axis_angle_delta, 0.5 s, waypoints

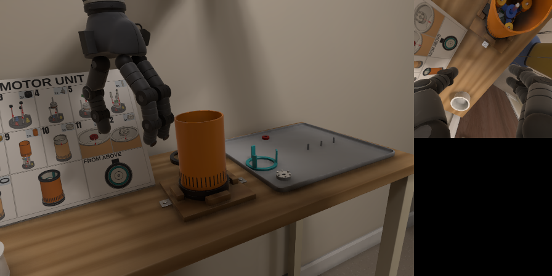R 578 91 185, -1 -1 -100, -98 -21 1, 107, tips 0 -65 177, 15 64 178, -15 64 178. Base. Camera 163 308 307, 68 -66 -32, -71 -70 -7

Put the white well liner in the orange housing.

position: 2.2 11.5 -4.6; rotation: 0.04 -0.06 -1.00 10.1; gripper: 11.0; thumb: 0.0 -0.1 0.0; index: 0.0 0.2 0.0; middle: 0.0 0.1 0.0
base: 0.0 0.0 0.0
